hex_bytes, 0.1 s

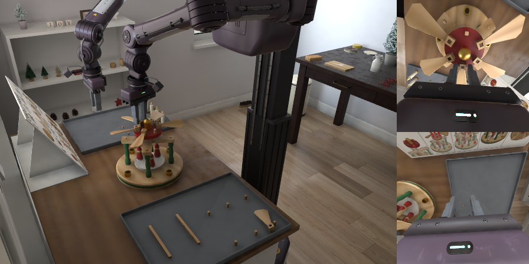R -384 578 1199, 0 100 0, -55 0 84, 34. L -191 550 1040, -2 100 2, -65 0 -76, 22. Base. Camera 747, 1 50 87, 100 -2 0

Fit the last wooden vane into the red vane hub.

800800800800800800B0A8757F873E81280A82BCB9800800800
